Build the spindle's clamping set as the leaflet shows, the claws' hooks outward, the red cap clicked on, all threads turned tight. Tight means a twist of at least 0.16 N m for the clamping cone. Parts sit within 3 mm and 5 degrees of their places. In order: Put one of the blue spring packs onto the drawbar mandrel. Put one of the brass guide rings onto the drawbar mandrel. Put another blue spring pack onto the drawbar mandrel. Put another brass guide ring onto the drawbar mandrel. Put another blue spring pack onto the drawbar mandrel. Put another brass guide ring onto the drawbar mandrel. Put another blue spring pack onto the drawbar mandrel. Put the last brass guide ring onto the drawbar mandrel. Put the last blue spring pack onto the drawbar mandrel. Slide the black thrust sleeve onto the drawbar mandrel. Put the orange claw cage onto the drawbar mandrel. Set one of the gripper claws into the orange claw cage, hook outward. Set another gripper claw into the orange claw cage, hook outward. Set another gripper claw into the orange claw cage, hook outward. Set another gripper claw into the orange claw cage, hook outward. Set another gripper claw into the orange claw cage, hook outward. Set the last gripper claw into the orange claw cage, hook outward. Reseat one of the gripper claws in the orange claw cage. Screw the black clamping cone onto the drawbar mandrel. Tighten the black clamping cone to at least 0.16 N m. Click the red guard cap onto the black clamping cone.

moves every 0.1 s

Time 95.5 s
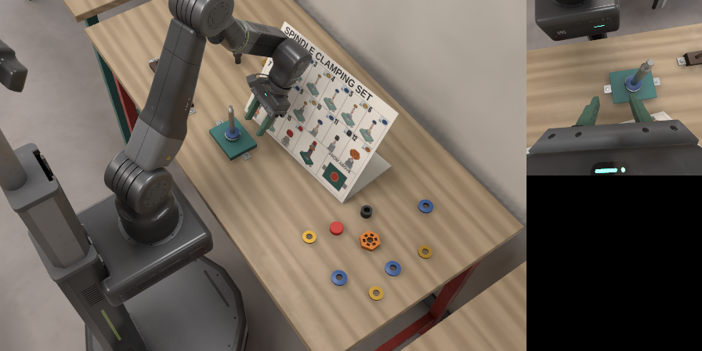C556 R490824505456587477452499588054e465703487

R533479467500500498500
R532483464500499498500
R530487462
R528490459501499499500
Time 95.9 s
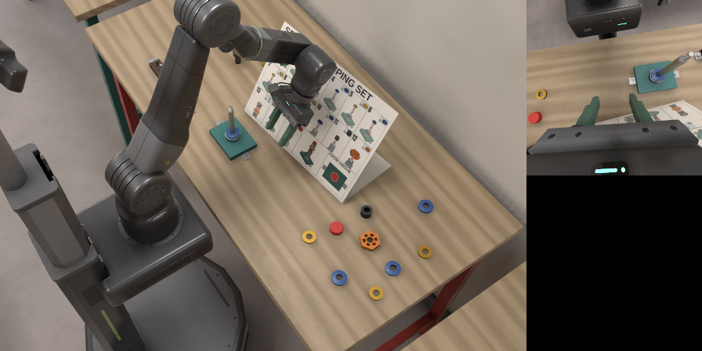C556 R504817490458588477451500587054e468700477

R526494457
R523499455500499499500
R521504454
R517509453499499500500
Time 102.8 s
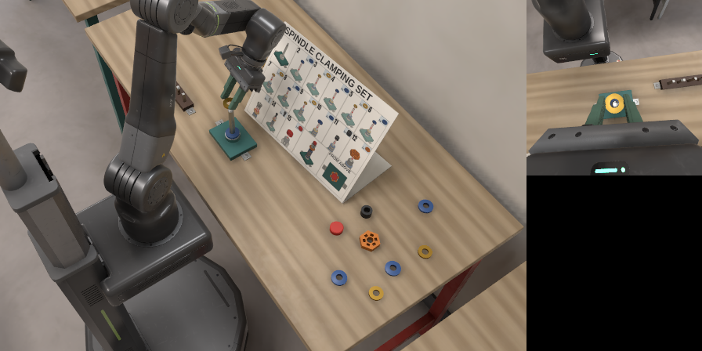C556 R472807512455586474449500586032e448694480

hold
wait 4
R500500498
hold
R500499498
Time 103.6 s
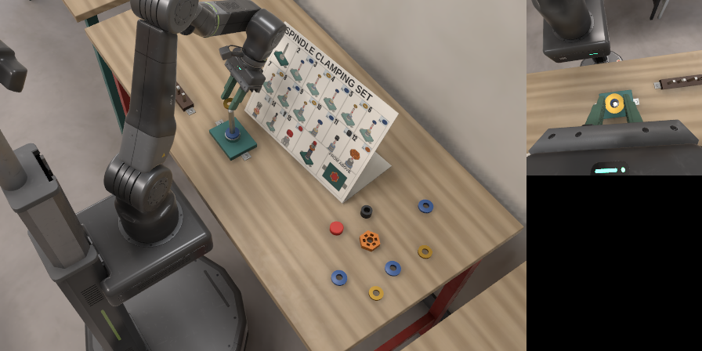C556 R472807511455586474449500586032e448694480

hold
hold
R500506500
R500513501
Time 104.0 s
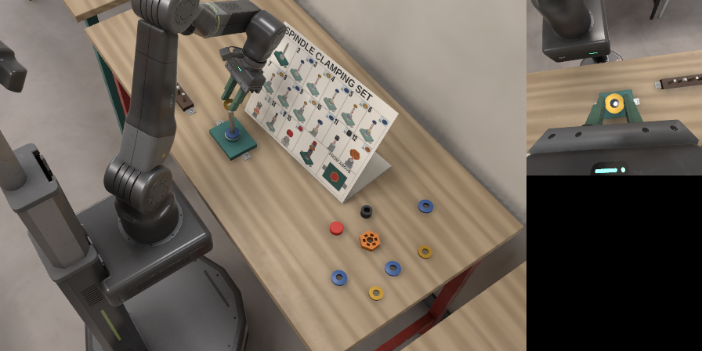C556 R472809511455586474449500586032e449694480

R500516500
R500515499
R500518499
R499523499
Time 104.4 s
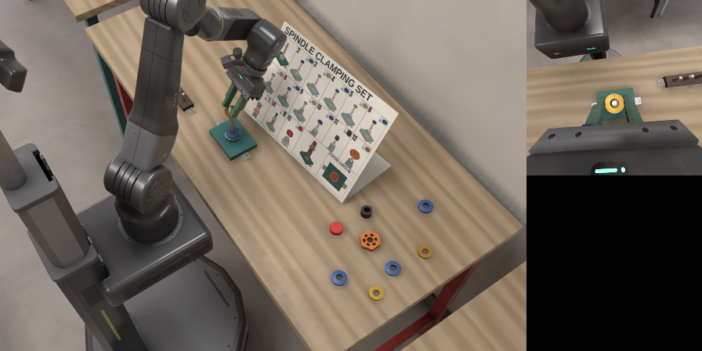C556 R472816512455586474449500586033e451697485

R499532499
R500538499
R500536499
R499529499
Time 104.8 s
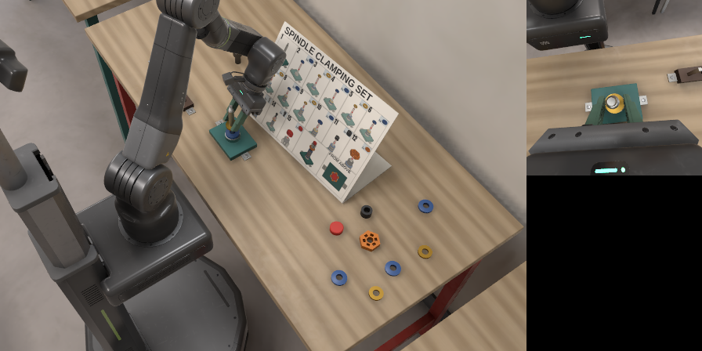C556 R472832512455585474449500586033e457703494

R499521499
R499513499501500499517
R499506499
R500501499500500500500
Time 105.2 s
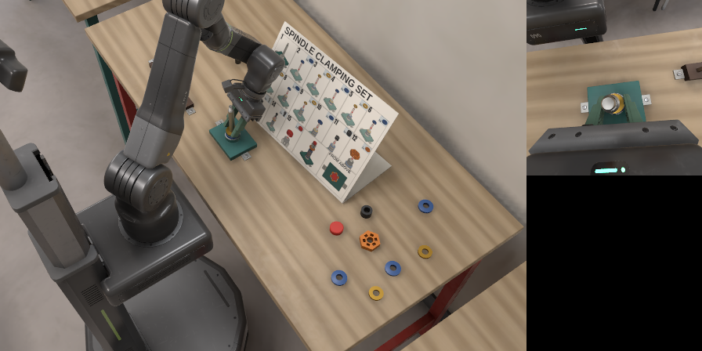C556 R472837512456586474449500586033e460707497

hold
hold
hold
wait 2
R509494500
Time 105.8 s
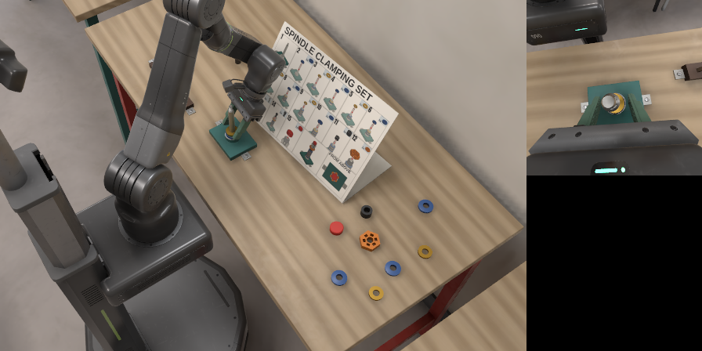C556 R472837512455586474449500586050e460707498

R520490500501500499500
R530489491501501499500
R536490480501501498500
R537493468501501498500
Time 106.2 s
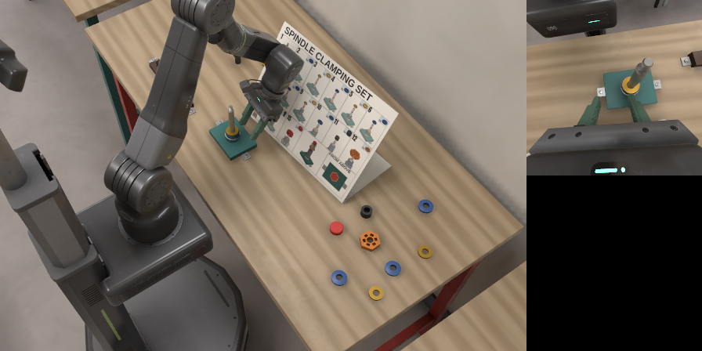C556 R486832507457587476450500587050e465706493

R536496461
R534500456500501499500
R531502454500501498500
R528503453
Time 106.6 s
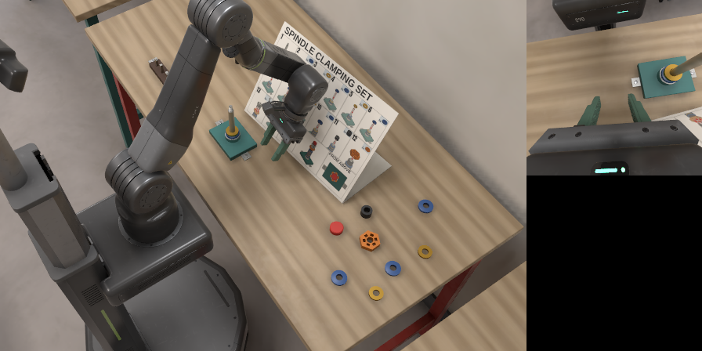C556 R500832488458588477452500588050e473706483

R527503452500500500508
R526504451500501500500
R525505451
R524504451499500500500
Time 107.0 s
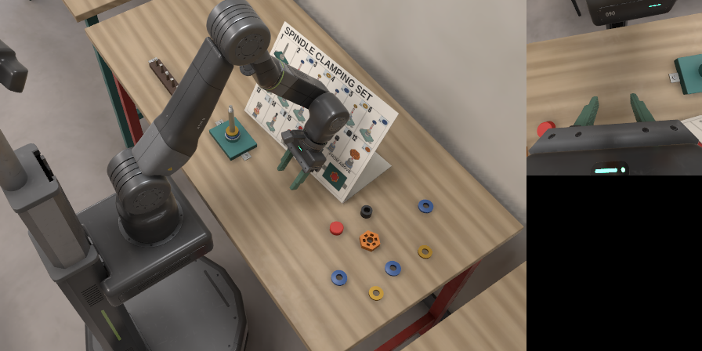C556 R512834467457588478453499588058e483707473

R524503451
R523502451
R523501451499500501500
R523500450
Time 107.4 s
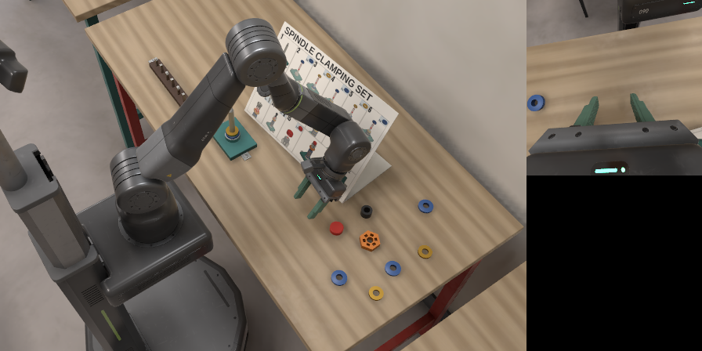C556 R522835445456587477453499588058e491710462

R523500450499499501500
R523498451
R523498451499498500500
R523497451499498500500
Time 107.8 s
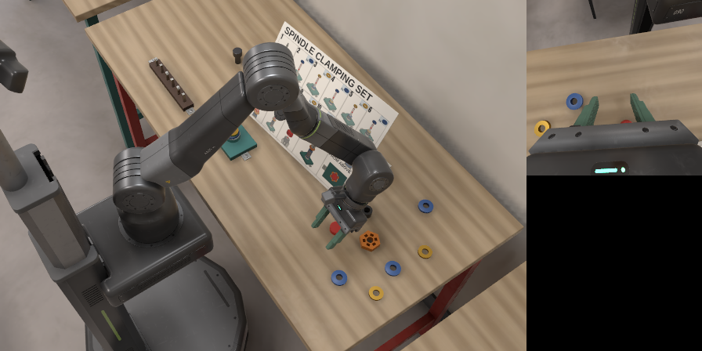C556 R533835424455586476452499588058e498714450

R521498452499498500500
R517499457
R512501465499499500500
R508502475
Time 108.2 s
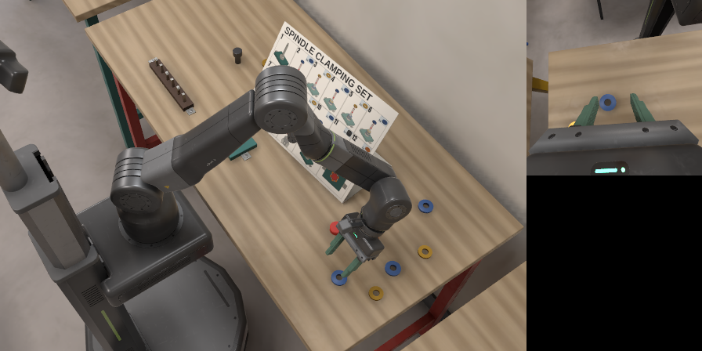C556 R540835406455586475450499587058e503719439

R504503484
R500502492
R499500498
hold
hold
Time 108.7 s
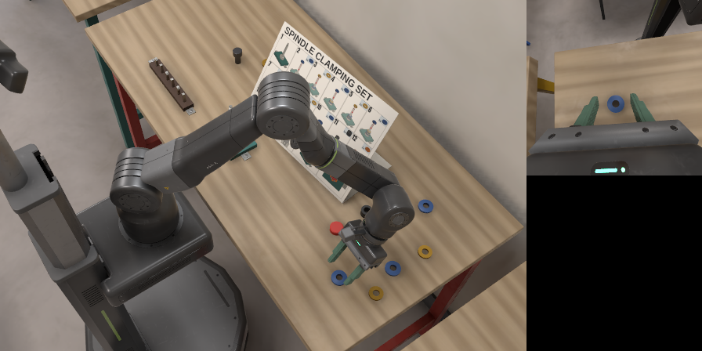C556 R540836403455586475450500587058e504720437

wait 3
R498499501
hold
R498499501
hold
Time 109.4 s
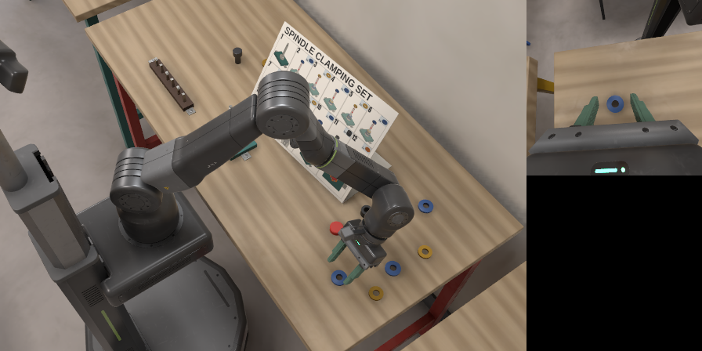C556 R540836403456586474450500587058e504720437

hold
R499508501
R499516501
R499520501
R499519500
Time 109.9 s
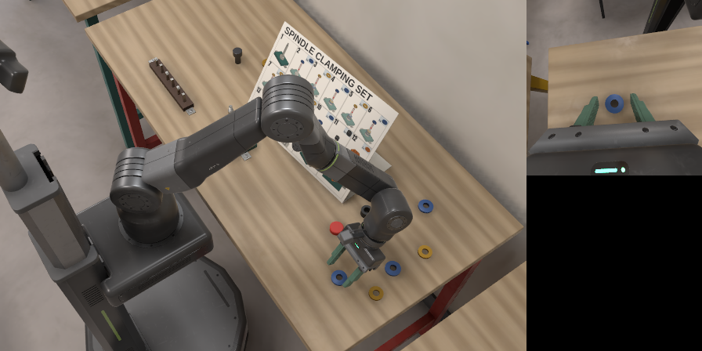C556 R540842404455586474450500587058e507723437

R499515500499499500500
R499510500
R499504501500500500500
hold
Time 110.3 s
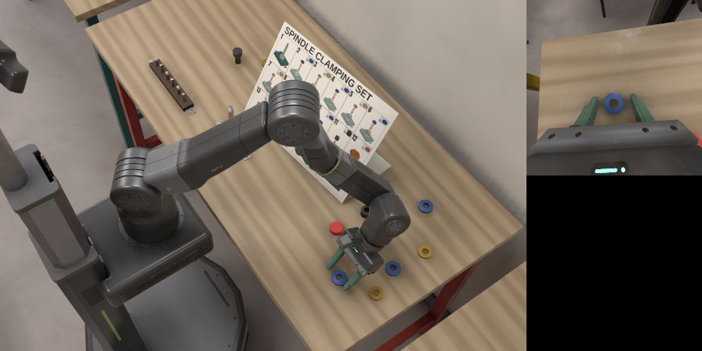C556 R540847404455585474450500586058e509727437

hold
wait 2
R499499500500500500476
hold
hold
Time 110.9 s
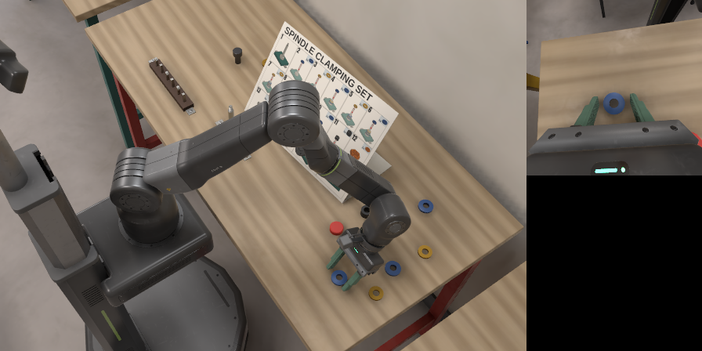C556 R540847404455585474450500586046e509727437

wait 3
R499499500500500500494
hold
hold
R494493510
R488487521
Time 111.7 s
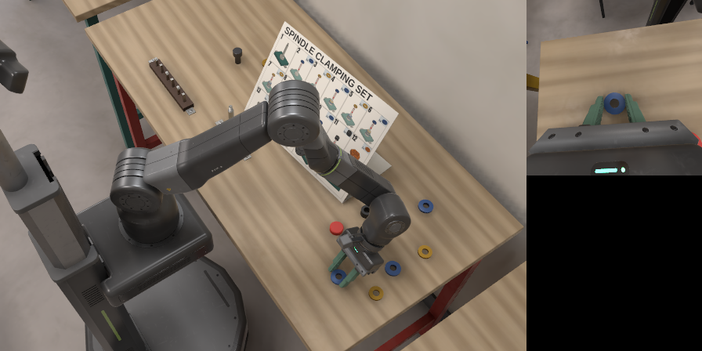C556 R540846405455585474450500587038e509726438

R481481532
R476478538
R472477541
R471479542
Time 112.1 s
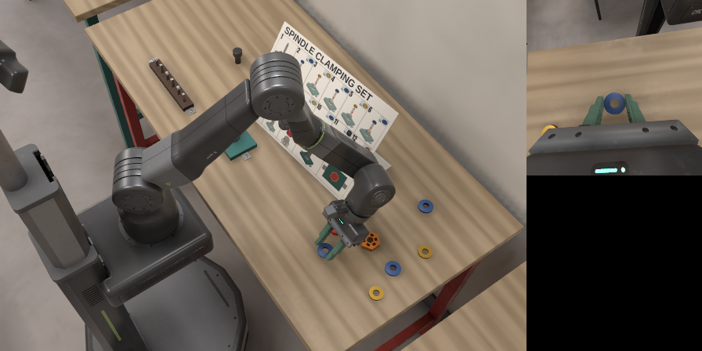C556 R531837420455585473449500586038e500715447

R471480543
R470480543
R470480543
R470481543501500500500
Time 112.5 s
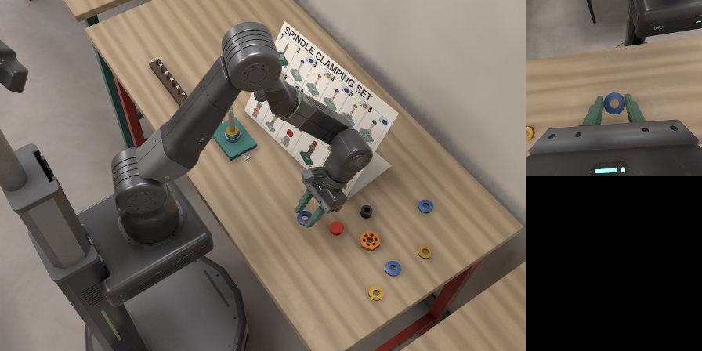C556 R518829439456586473449500586038e487706457

R471481543
R471481543500499500500
R472481544
R471480544501499500500
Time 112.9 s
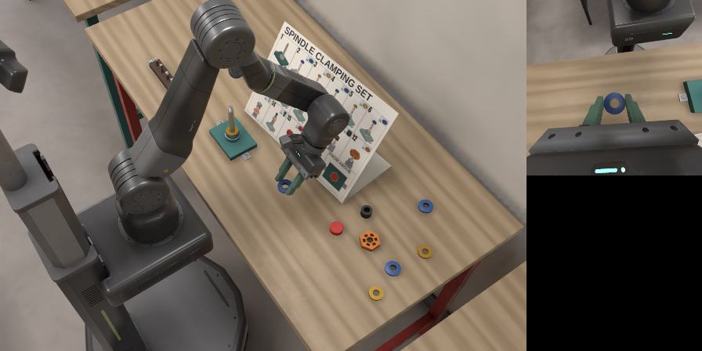C556 R506821458456586473448501586038e474699465

R472480543
R471480543
R471481543500500501500
R471481543
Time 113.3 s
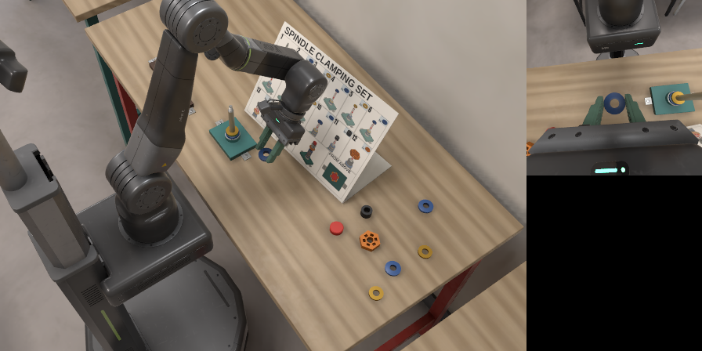C556 R494813477457586473447501585038e461694470

R471483544
R471484545
R471487545500502501500
R472490544
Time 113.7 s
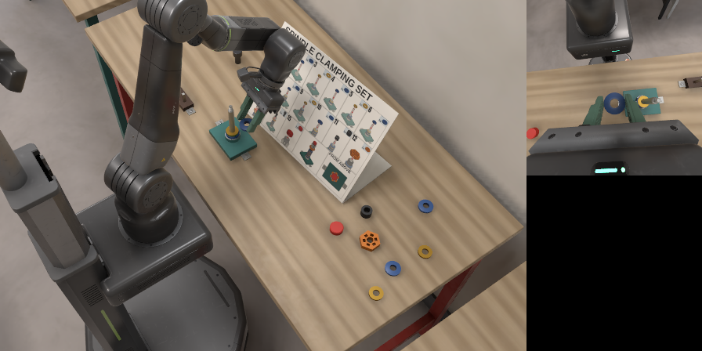C556 R482806496456586472448501585038e452692474

R476495539501502500500
R480499532
R486502523
R491503515
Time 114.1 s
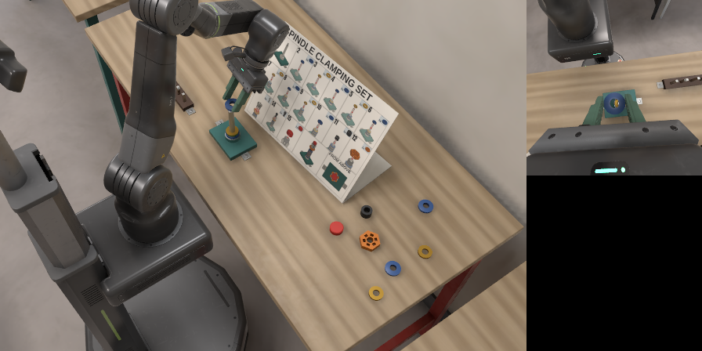C556 R473805510456586473449500586038e448693479

R496502508
hold
hold
hold
hold
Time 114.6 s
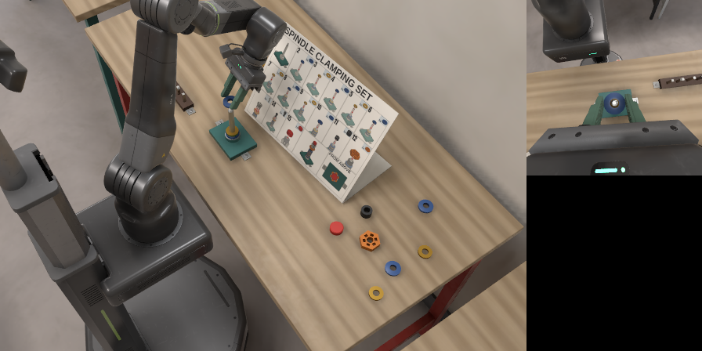C556 R472806512456586474449500586038e448694480

R499500499
R499501499
R499506498
R499511497
R500514498
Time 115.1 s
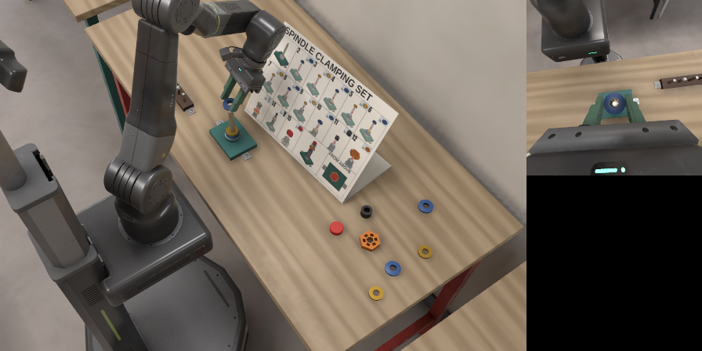C556 R472809512456586474449500586038e449694481

R500515499
R499517499
R499520499
R499529499
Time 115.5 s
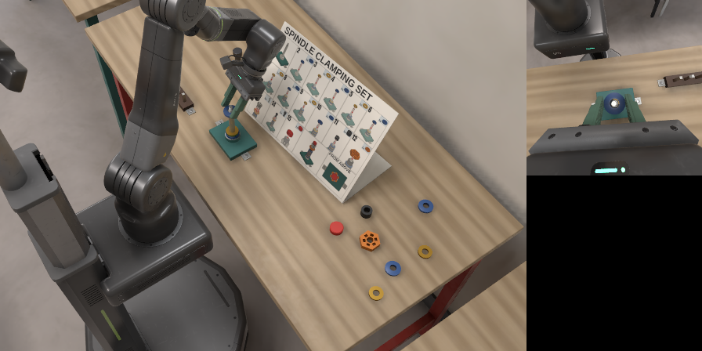C556 R472817512456586474449500586038e452697485

R499536499
R499535499
R499530499
R499521499
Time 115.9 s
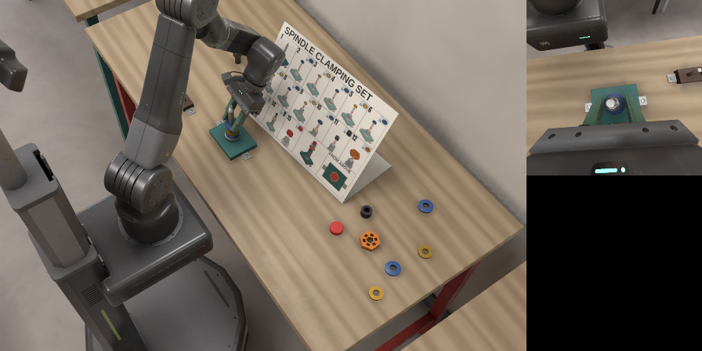C556 R472831512455586474449500586038e457704494

R499513499500500500516
R499506499
hold
hold
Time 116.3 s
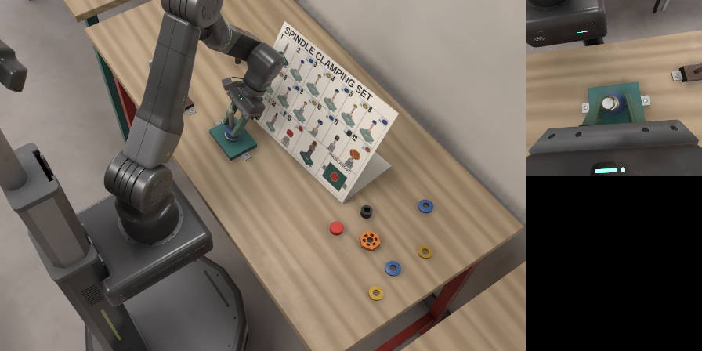C556 R472835512455586474449500586048e459706497

hold
R500499499
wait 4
R500500498
hold
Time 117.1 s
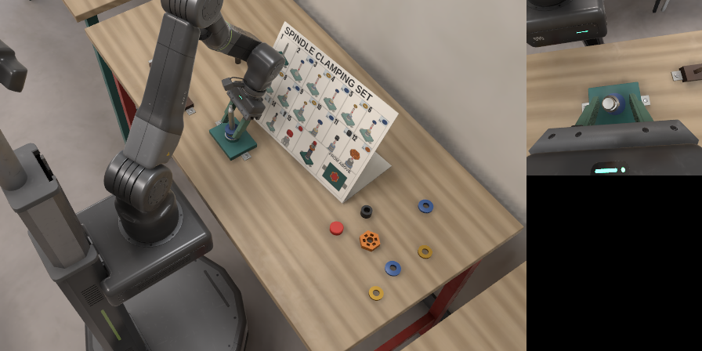C556 R472835512455585474449500586054e459706497

R500499498
hold
hold
hold
R504493502
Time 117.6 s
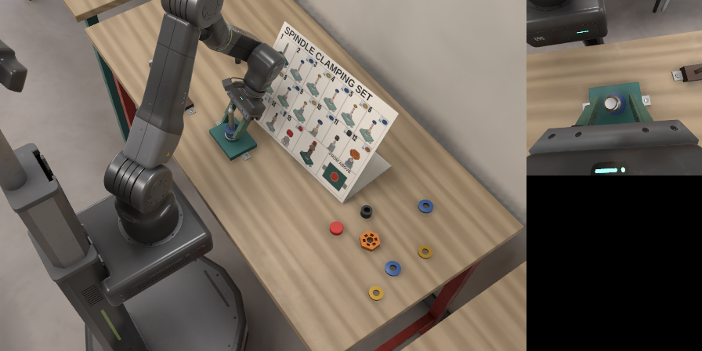C556 R472835511455585474449500586054e459706497

R511486503501500499500
R522482498501500498500
R533481489501500498500
R540483482502501498500
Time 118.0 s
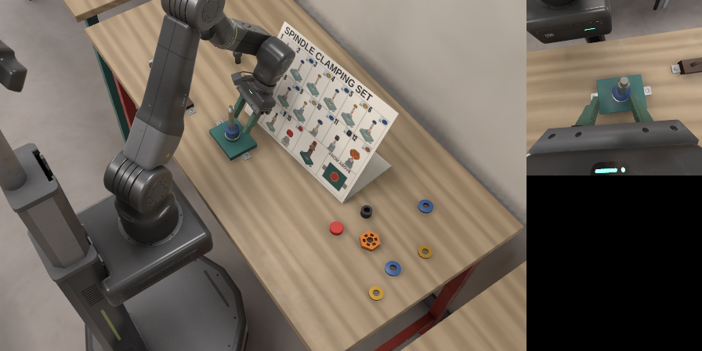C556 R481828511457587475449500586054e461704492

R543486475502500497500
R542488471501500497500
R541489468
R539491466501500499500
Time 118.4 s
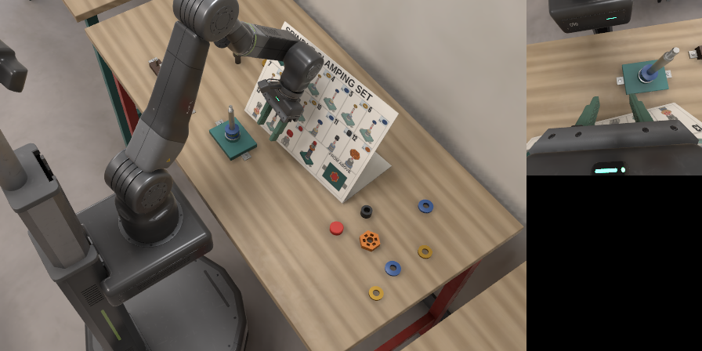C556 R499823499460589477450500587054e468702483

R537493463
R535494461500500499500
R534495460
R533496459
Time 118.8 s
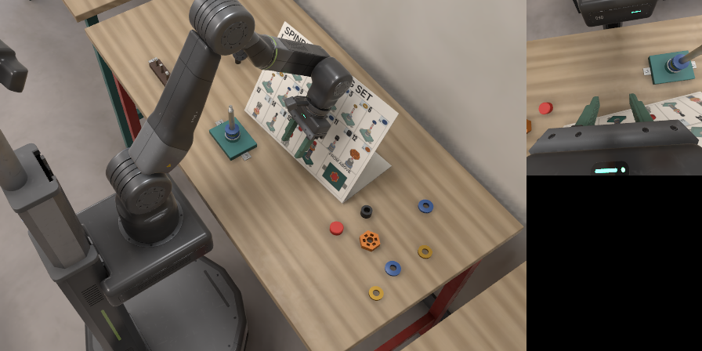C556 R515820482460589478450499587054e476703475

R531498458
R529499456
R527500456499499500500
R526502455499500501500
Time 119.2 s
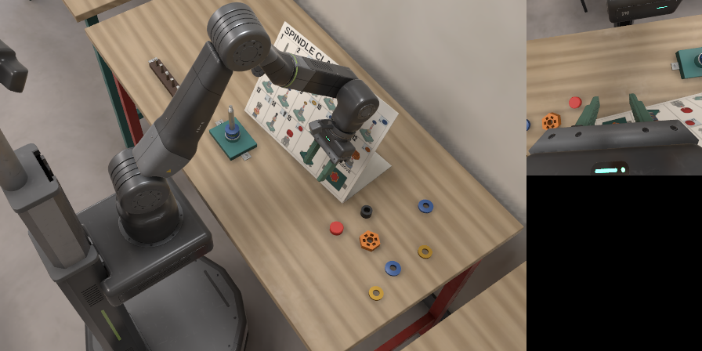C556 R528820464460589477450499587054e484706466

R526503455498500501500
R525504454
R523505454499500501500
R522506453499500501500
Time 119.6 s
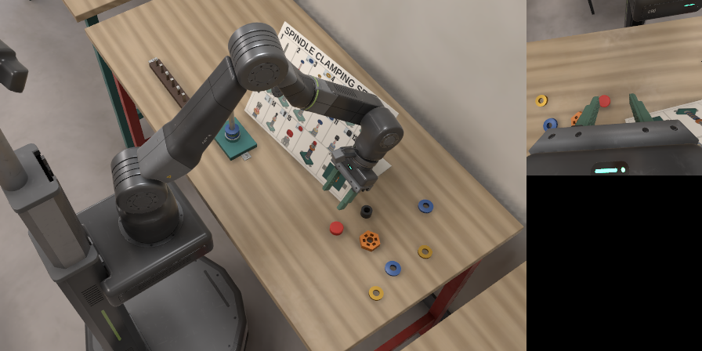C556 R540822444458588476450500587054e493711458

R522507453499500501500
R521508454499499501500
R521509454499499501500
R521511454499500501500
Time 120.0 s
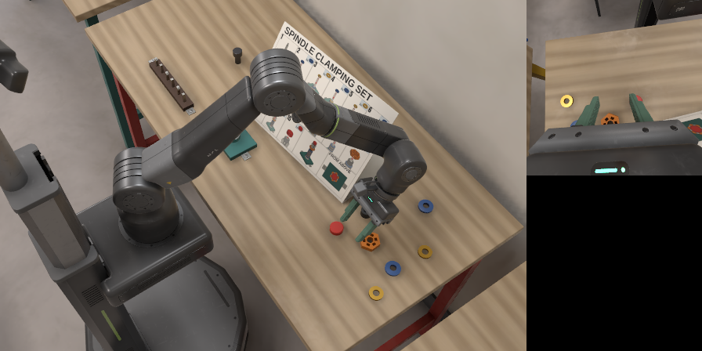C556 R549826423456586475450499587054e503719448

R520512454
R519513454499500500500
R517514456
R514514462499500500500
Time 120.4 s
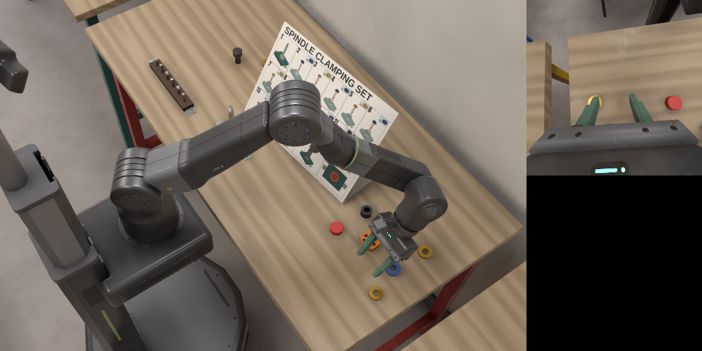C556 R558832403455586475450499587054e511729437

R511512470
R507509479
R504506486
R501502493
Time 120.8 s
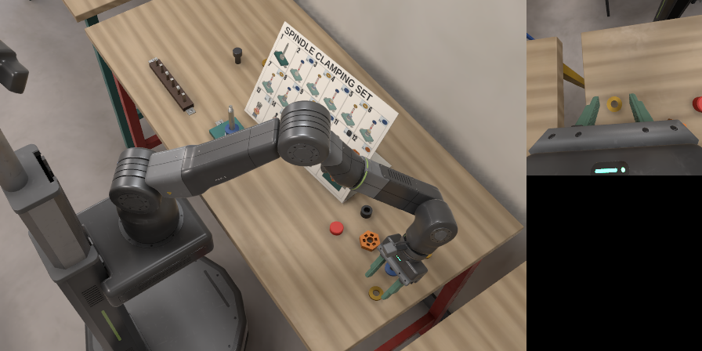C556 R562836393455586475450500587054e515735431

hold
hold
hold
hold
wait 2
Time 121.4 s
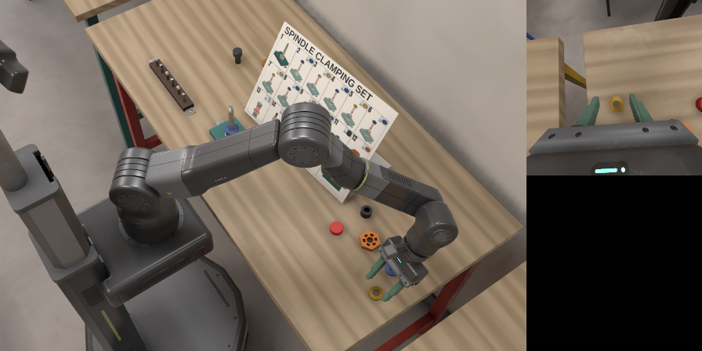C556 R562836392455586474450500587054e515736431

R498499502
hold
hold
hold
R499508501
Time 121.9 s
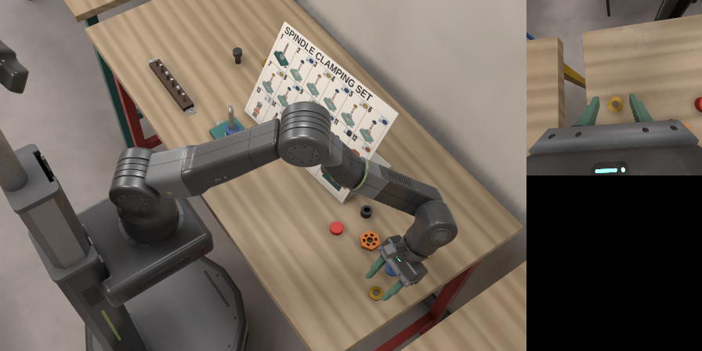C556 R562836393455586474450500587054e515735431

R499516502499499500500
R499520502
R498518501
R498514500
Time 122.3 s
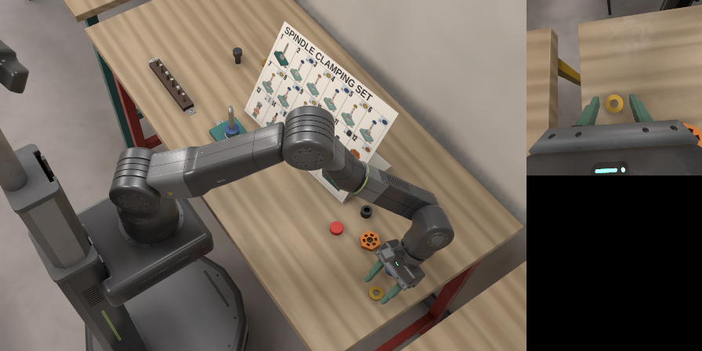C556 R562844393455585473449501586054e517740432

R498509500
hold
hold
R499499500
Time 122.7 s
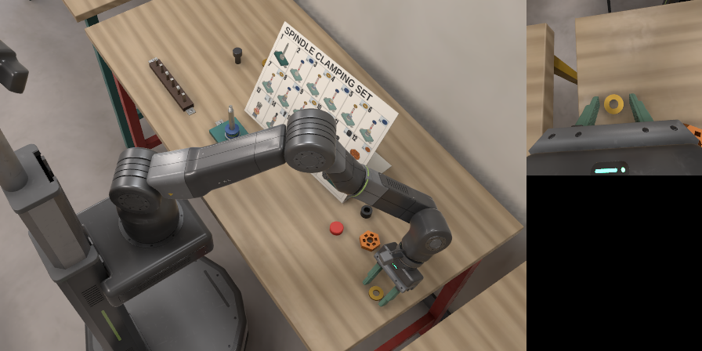C556 R562847393455585473450501586054e518741432

hold
hold
R499499501500500500475
hold
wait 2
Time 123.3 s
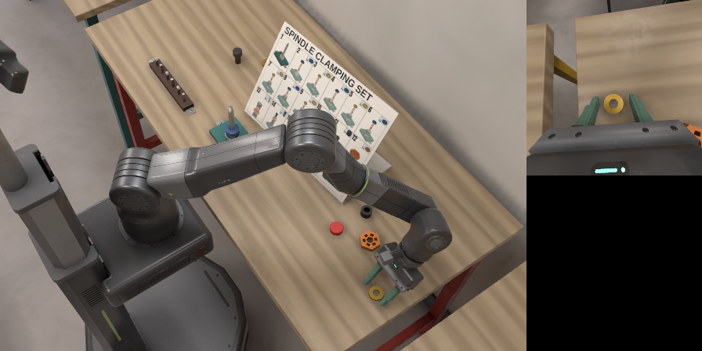C556 R562847394455585473450500586047e518741432

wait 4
R499499500500500500496
hold
hold
R492494509
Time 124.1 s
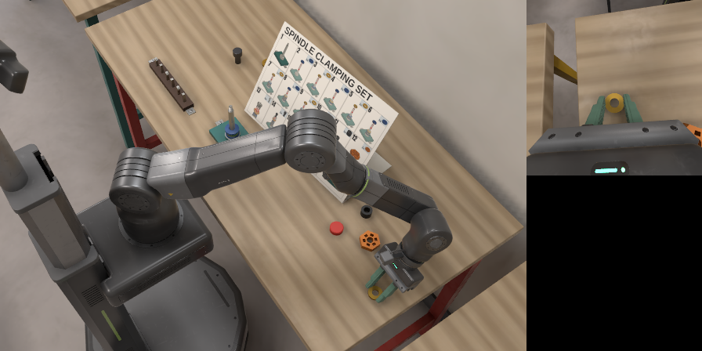C556 R562847394455585473450500586032e518741432

R485488519
R477483528500501500500
R471481534
R468480538500501500500
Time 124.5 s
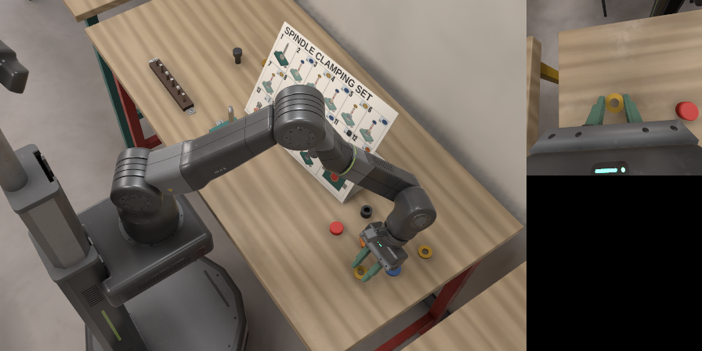C556 R552840407455585474450501587032e512731438

R467480540
R467481539501501500500
R467481539
R467482540
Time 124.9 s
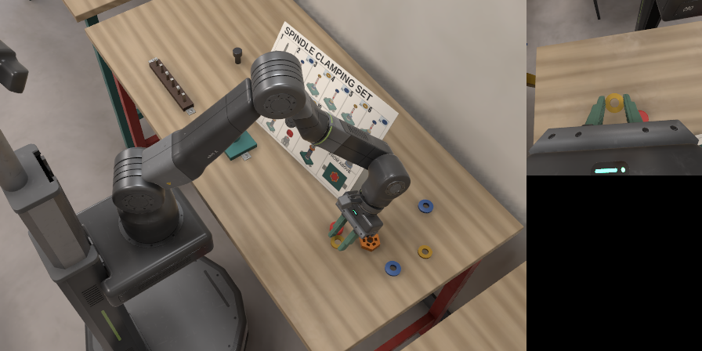C556 R538832424455586474451500587032e502718447

R467483540
R467483540500500501500
R467482540
R468482540
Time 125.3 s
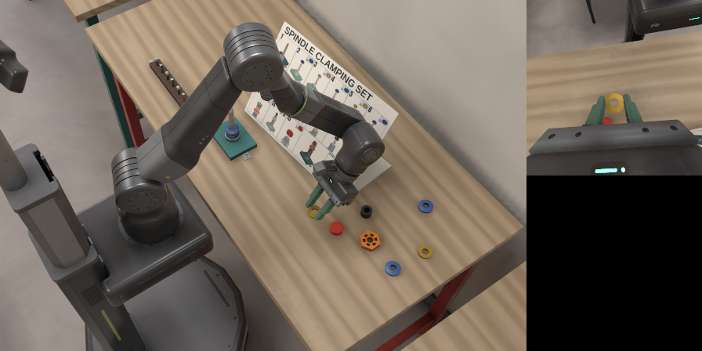C556 R524825441455585474451500587032e490708456

R468483540500499500500
R468483540
R468483540
R468483540501499501500
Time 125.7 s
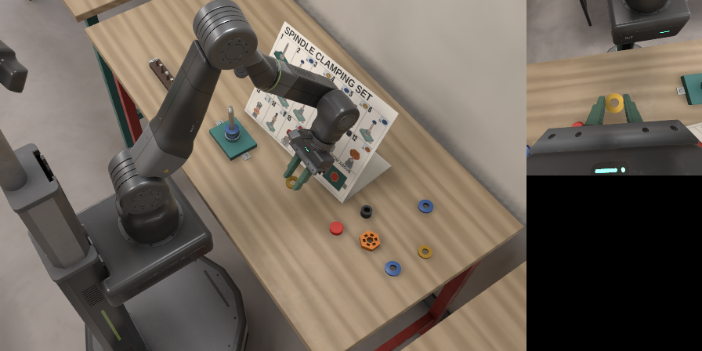C556 R511818458455585473450501586032e477700464

R468483540
R468483540
R468484540500500500500
R469485541
